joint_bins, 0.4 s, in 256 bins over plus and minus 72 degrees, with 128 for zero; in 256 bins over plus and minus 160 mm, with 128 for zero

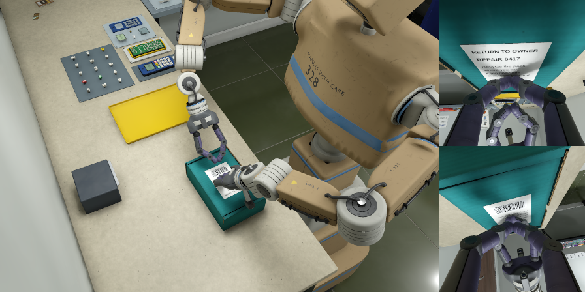R joints 104 29 -125 99 -21 22 0, 404 -68 116, -4 65 -76, -97 15 18, 0, tips 0 -5 146, 0 7 147. L joints 84 21 -101 93 -38 4 -17, 404 -17 83, 4 -65 -76, 100 5 1, 0, tips 0 5 144, 0 -5 146. Torso joints 492. Base. Camera 744 556 1053, -31 -55 -78, -88 47 2

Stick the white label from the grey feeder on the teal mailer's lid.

120 120 126 122 133 121 105 0 128 128 128 128 128 128 128 128 128 128 128 128 128 0 128 128 128 128 128 128 129 128 128 128
